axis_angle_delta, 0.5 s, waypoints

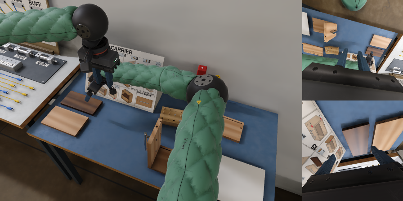R 773 339 111, 1 50 -87, -100 1 0, 110. L 592 112 432, 1 0 -100, 0 100 0, 30. Base. Camera 181 -216 931, 60 24 -76, 37 -93 0

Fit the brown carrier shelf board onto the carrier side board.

right position: -2.2 7.8 -5.5; rotation: 0.31 -0.78 -0.55 0.2
left position: 0.0 0.0 0.0
base: 0.0 0.0 0.0
